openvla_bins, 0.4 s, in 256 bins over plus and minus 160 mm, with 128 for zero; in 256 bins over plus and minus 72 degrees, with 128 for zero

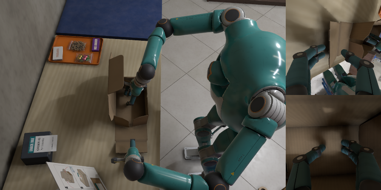R -74 16 1402, -39 50 77, -4 -85 53, 40, tips 0 -29 145, 12 28 147, -12 28 147. L -45 240 1199, -6 -8 100, 1 -100 -8, 41, tips 0 29 145, 12 -29 147, -12 -29 147. Base. Camera 1171, 4 -58 -81

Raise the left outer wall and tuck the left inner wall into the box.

128 128 128 128 128 128 109 128 129 128 128 128 128 128 128 128 127 127 143 137 128 129 81 128 128 128 128 128 128 128 128 128 128 128 128
